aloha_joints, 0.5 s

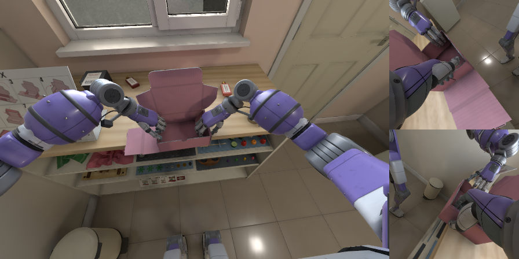R joints 54 36 -45 86 88 -78 -68, 436 -105 902, -1 7 -100, -14 99 7, 33, tips 15 36 123, 21 84 125, 4 83 125, -12 80 122. L joints 65 43 -60 96 74 -72 -47, 460 150 920, 10 24 -96, -5 97 24, 0, tips 65 -95 79, 23 -81 106, 5 -84 111, -13 -78 105. Torso joints 506. Base. Head -6 54. Camera 110 -8 1391, 58 -6 -81, -10 -99 0
[1.137, 0.758, -1.051, 1.680, 1.297, -1.258, -0.817, 0.00, 0.065, -0.095, 0.079, 0.023, -0.081, 0.106, 0.005, -0.084, 0.111, -0.013, -0.078, 0.105, 0.940, 0.620, -0.789, 1.508, 1.530, -1.357, -1.190, 0.34, 0.015, 0.036, 0.123, 0.021, 0.084, 0.125, 0.004, 0.083, 0.125, -0.012, 0.080, 0.122, 0.506, 0.000, 0.000, 0.000, -0.105, 0.945]

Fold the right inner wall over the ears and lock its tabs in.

[1.138, 0.737, -1.081, 1.644, 1.257, -1.274, -0.805, 0.00, 0.064, -0.096, 0.079, 0.024, -0.086, 0.109, 0.004, -0.089, 0.113, -0.013, -0.077, 0.107, 0.952, 0.622, -0.784, 1.506, 1.536, -1.368, -1.187, 0.31, 0.015, 0.037, 0.122, 0.020, 0.080, 0.125, 0.004, 0.082, 0.125, -0.012, 0.079, 0.122, 0.505, 0.000, 0.000, 0.000, -0.104, 0.945]
